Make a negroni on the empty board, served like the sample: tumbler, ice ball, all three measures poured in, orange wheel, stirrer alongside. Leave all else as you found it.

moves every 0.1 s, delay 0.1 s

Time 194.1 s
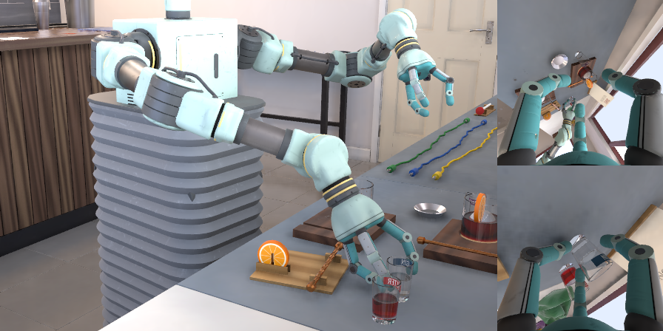C515 R557613487548578460560438450051t500479647i534519647m466520647e463544523 L608564621526577441596473506060t500544646i521488647m462477647e576553714

Ri494497500m507496500
Ri494497500m507496500
Ri494496500m507496499
Ri495497500
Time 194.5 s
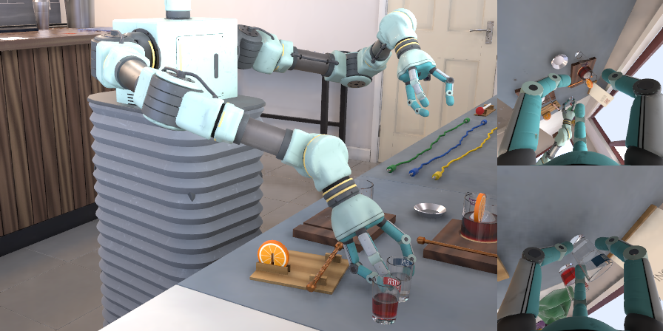C515 R557613487548578460560438450041t500479647i528516647m472516647e463544523 L608564621526577441596473506060t500544646i521488647m462477647e577553714

Ri493496499m506497499
Ri492496499m508497498
Ri491496498m509497498
Ri490496497m510498497
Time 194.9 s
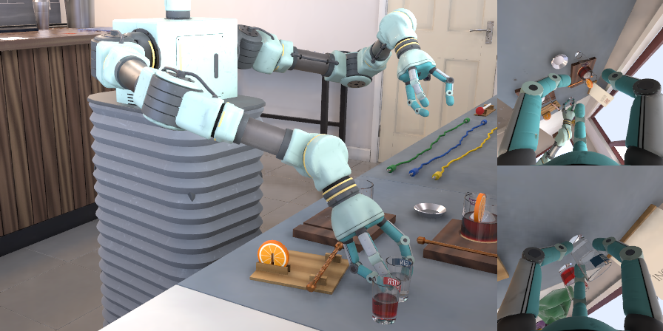C515 R557613487548578460560438450037t500479647i526514647m474514647e463544523 L608564621526577441596472506060t500544646i521488647m462477647e576553714

Ri489497497m511498497
Rt500500499i489498497m512499497
hold
hold
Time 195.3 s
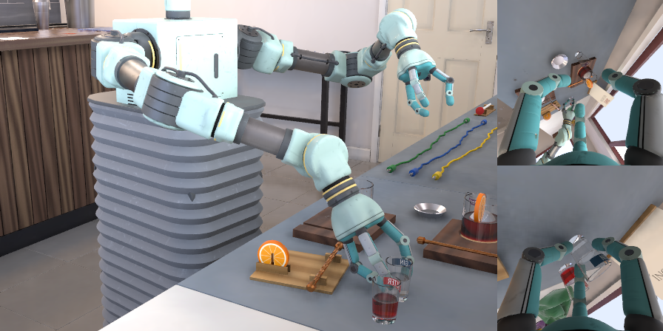C515 R557613487548578460560438450037t500479646i526514648m475514647e463544523 L608564621526577441596473506060t500544646i521488647m462477647e577553714

R499500501i495499498m505499499
Rt500500501i494498498m507498498
Ri492498497m509498497
Ri490497497m511497497
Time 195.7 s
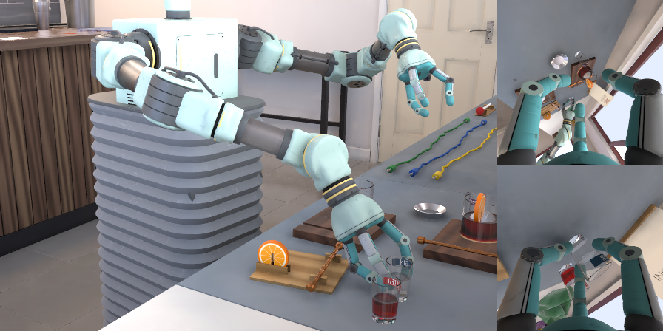C515 R557613487548578460560437450037t500479646i526514647m474514647e463544523 L608564621526577441596472506060t500544646i521488647m462477647e577553714

Ri489497497m511498497
Ri489498497
hold
R498494502
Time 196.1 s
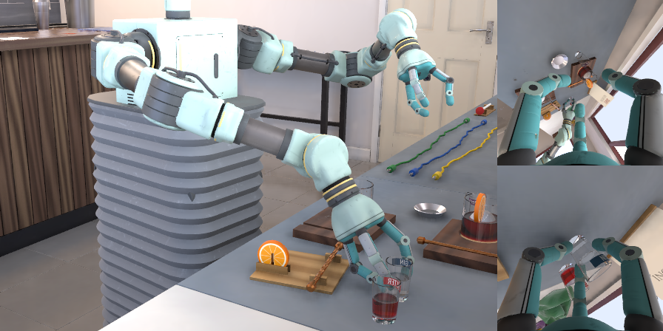C515 R558613487548578460560437450037t500479647i525514647m474514647e463544523 L608564621526577441596472506060t500544646i521488647m462477647e577553714

R498484505499499501500
R497475515497495502500e497482496
R496469532494489505500e493475495
R493470549491483507500e493471494
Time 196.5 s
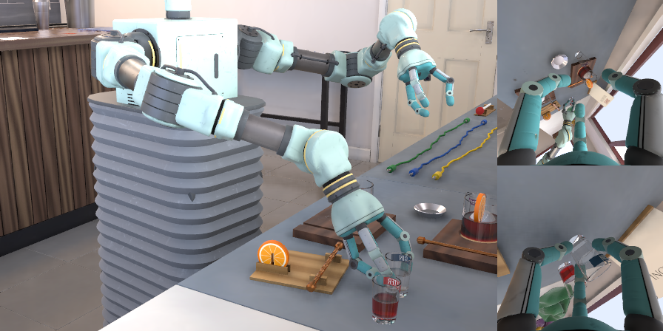C515 R558610488548578460561438451037t500479647i525514647m474514647e463542523 L608564620526577441596473506060t500544646i521488647m462477647e577553714

R492472562488478509500
R492475568487476510500
R491476569486476511500
R492476569487476511500
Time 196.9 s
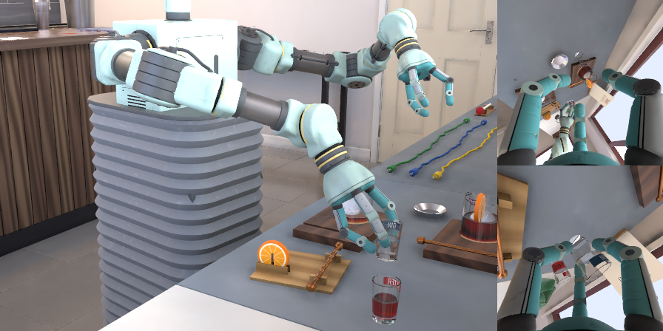C515 R556602506549578461574439473037t500479647i525514647m474514647e460533521 L608564621526577441596472506060t500544646i521488647m462477647e577553714

R491477570486476511500
R492477570486475511500
R491477570486475511500
R491477569487476511500
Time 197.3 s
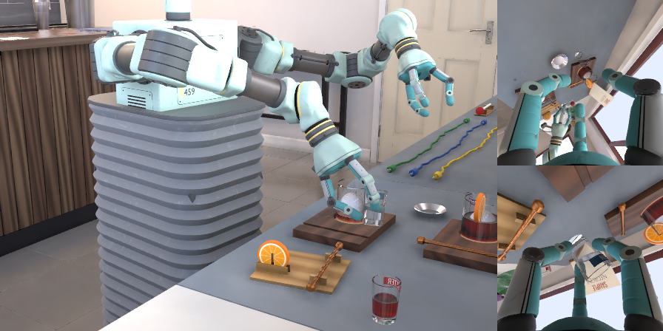C515 R553595528550578462585447503037t500479647i526514647m474514647e463524523 L608564621526577441596473506060t500544646i521488647m462477647e577553714

R491478567487477510500
R493484559488480508500
R494493545491484506500e523485519
R496501529494489504500e517494513
